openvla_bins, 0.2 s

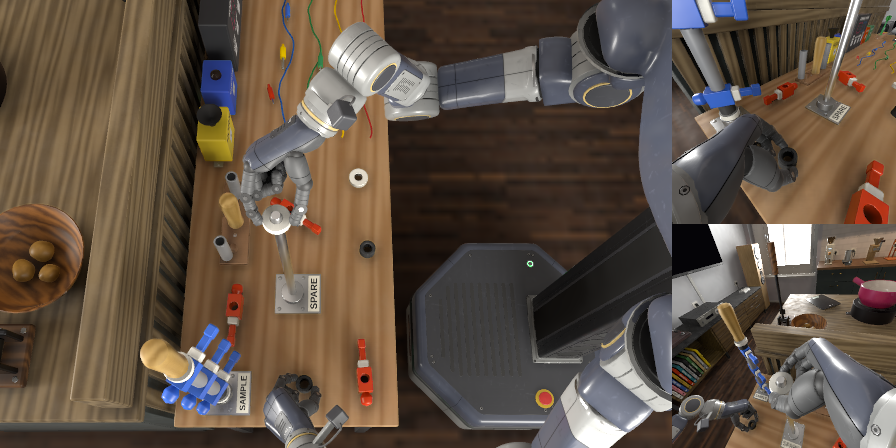R -82 -11 843, -1 89 46, -100 -1 -1, 21, tips 17 22 124, 16 70 125, 6 45 62, -10 43 56, -22 42 51. L -61 299 1159, 28 -18 94, 87 47 -16, 17, tips 16 -25 125, 16 -69 126, 6 -44 74, -10 -40 66, -21 -39 60. Base. Camera 1920, 1 -35 -94

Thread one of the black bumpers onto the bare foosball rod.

128 139 156 128 128 128 15 128 128 128 128 128 128 128 128 128 128 128 128 128 128 128 128 128 127 128 128 128 1 128 118 125 129 138 125 128 128 126 128 128 126 128 128 126 128 128 128
